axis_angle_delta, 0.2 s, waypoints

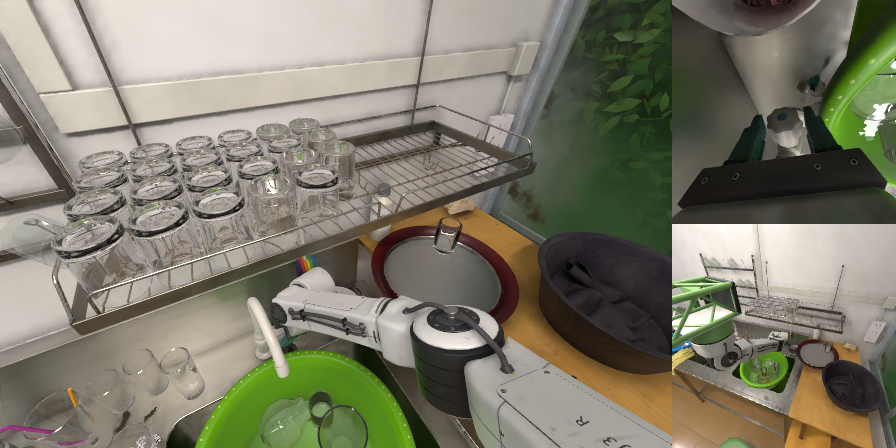R 974 204 321, 21 40 -89, -93 -21 -31, 54. Base. Head -15 38. Camera 526 173 1011, 76 -21 -62, -26 -97 0

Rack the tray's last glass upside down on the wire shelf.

position: -0.1 -0.2 0.4; rotation: 0.11 -0.99 0.00 1.3
base: 0.0 0.0 0.0
